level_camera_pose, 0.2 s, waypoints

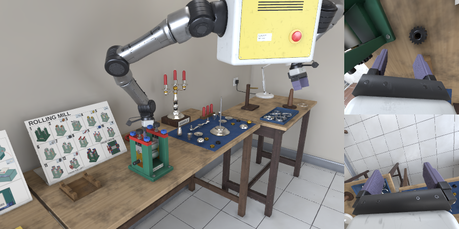R 708 304 1319, 25 93 -27, -73 0 -68, 94. L -137 538 1168, 2 96 -28, -24 27 93, 62. Base. Camera 625, -1 32 95, 100 2 0
R677576580525593473427500432094 L466634542502596472476527593062 B500500500

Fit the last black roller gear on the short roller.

L462635543511598481484521597062
